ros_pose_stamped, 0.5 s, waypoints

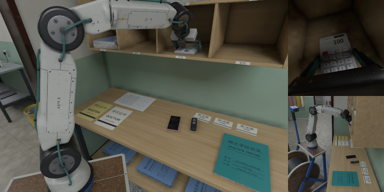R 522 -666 1282, 50 -50 -71, -71 -71 0, 104. Camera -250 -269 1468, 86 -17 -48, -22 -97 -6
pose: {position: {x: 0.5221, y: -0.6656, z: 1.2820}, orientation: {x: 0.853, y: -0.354, z: 0.355, w: 0.146}}
gripper: {position: 0.1039}

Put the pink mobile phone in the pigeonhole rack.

pose: {position: {x: 0.4839, y: -0.6286, z: 1.3055}, orientation: {x: 0.854, y: -0.354, z: 0.353, w: 0.146}}
gripper: {position: 0.1100}
